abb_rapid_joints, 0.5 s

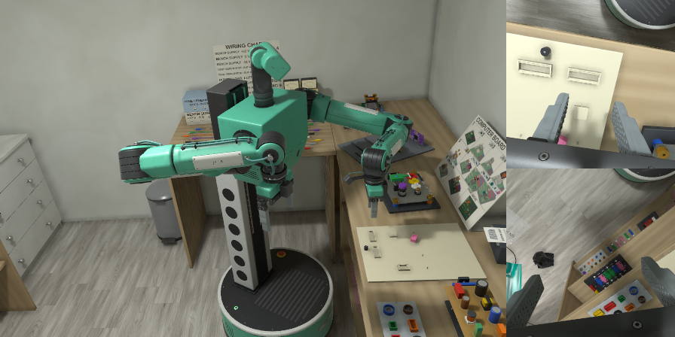R joints 15 115 5 119 121 -95 28, 383 -455 358, 0 0 -100, 0 100 0, 110. L joints 77 15 -79 104 80 -101 117, 495 -30 126, -1 0 -100, -50 87 1, 49. Torso joints 597. Base. Camera 932 -1242 1085, -53 68 -51, 82 56 -11
T_ROB_R: MoveAbsJ [14.5,115.1,4.7,119.0,121.0,-94.7,28.2], vmax, fine, tool0;
T_ROB_R: g_MoveTo 110.0;
T_ROB_L: MoveAbsJ [76.9,14.8,-78.7,103.7,79.7,-100.7,116.7], vmax, fine, tool0;
T_ROB_L: g_MoveTo 48.6;
Set_torso [596.6];
Set_base [0.0,0.0,0.0];

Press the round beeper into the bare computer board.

T_ROB_R: MoveAbsJ [14.4,115.2,5.0,119.1,121.2,-94.7,28.3], vmax, fine, tool0;
T_ROB_L: MoveAbsJ [74.6,3.6,-82.5,91.1,74.6,-96.1,115.5], vmax, fine, tool0;
